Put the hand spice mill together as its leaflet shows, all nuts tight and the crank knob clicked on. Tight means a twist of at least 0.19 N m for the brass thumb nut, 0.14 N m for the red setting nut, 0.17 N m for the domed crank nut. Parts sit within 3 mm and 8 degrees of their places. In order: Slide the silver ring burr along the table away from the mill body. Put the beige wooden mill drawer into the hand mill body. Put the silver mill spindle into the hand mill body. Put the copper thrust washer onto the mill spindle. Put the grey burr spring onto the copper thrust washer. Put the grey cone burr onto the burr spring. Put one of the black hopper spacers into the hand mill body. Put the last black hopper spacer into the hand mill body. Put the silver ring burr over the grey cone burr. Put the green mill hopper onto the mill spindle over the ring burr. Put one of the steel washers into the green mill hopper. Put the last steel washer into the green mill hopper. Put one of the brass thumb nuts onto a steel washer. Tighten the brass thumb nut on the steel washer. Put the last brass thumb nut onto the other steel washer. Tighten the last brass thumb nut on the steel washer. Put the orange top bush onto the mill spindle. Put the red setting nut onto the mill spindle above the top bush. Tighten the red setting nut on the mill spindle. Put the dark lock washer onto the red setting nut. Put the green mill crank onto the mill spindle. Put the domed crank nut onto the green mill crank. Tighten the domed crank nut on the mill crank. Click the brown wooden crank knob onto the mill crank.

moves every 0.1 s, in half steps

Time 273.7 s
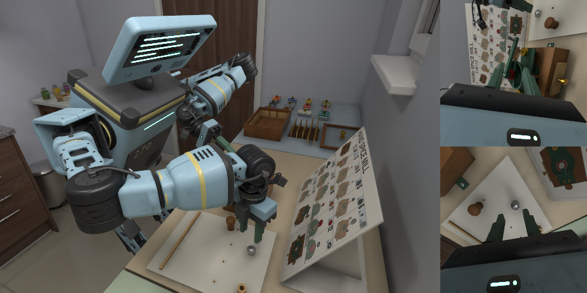C528 R516628364500600500568500427039e443572340 L505601419568537437473593525038e521547501

R506532499500492500500 L509500466454510452500e495542439
R501518498 L508498471460508460500e493540445
R500506500 L506498479470506470500e495528462
L504498488483504483500
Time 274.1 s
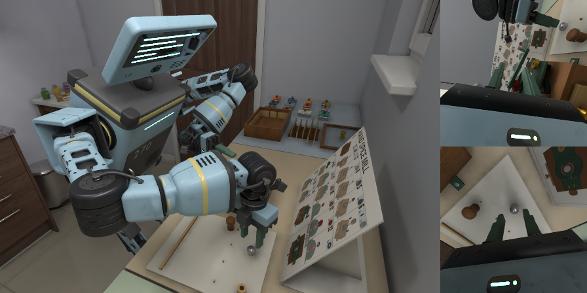C528 R516631364500600500570500428039e444575340 L507602413570501428499600501038e519554490

hold
hold
hold
hold
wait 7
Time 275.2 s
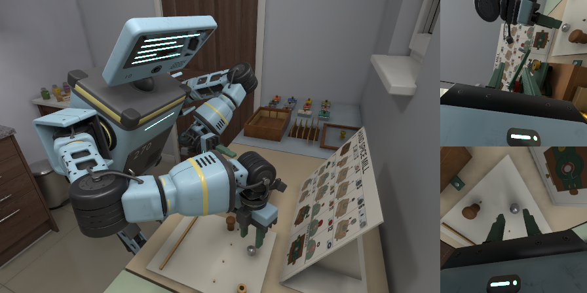C528 R516631364500600500570500428039e444575340 L507601413569500428500600499038e519555489

R501510498500508500500
R501522496500516500500
R501536496500516500500
R501542496500514500500
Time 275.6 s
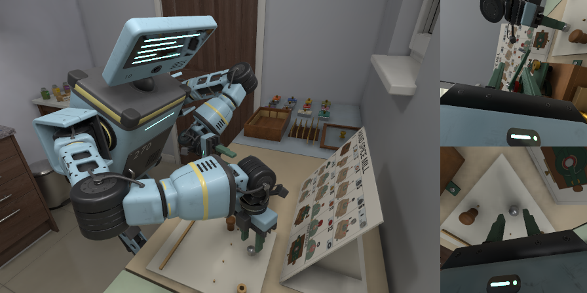C528 R516635364500600500563500423039e444577340 L507601413569500428500600499038e519555489

R501538498
R500526500
hold
hold
